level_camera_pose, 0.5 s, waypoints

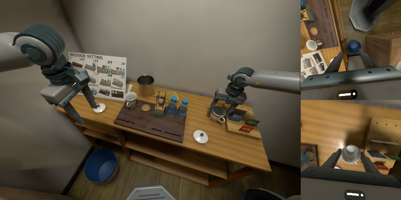R 406 580 425, 0 100 0, 95 0 -32, 79. L -242 376 270, 0 100 0, -30 0 -96, 68. Base. Camera 653, 0 74 67, 100 0 0
R601645356500600500595500468079 L439594318500600500470500404068 B500500500

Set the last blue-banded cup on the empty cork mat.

R601637357500600500595500468072
